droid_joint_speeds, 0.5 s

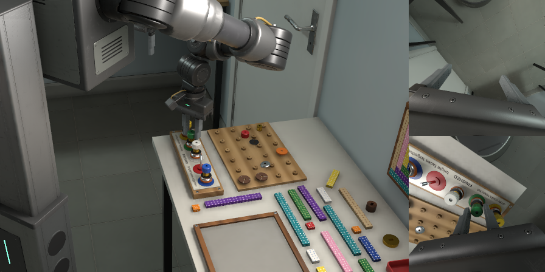R joints 58 26 -95 97 -73 -31 162, 406 -175 74, 0 0 -100, 7 100 0, 30. L joints 38 -6 -6 65 -3 -103 11, 633 173 170, 0 0 -100, 0 100 0, 110. Torso joints 888. Camera -801 -832 1010, 73 37 -57, 48 -88 3

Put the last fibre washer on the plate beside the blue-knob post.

[0.06, 0.01, -0.03, 0.07, -0.03, 0.04, -0.16, 0.61, 0.00, 0.00, 0.00, 0.00, 0.00, 0.00, 0.00, 0.00, 0.000]
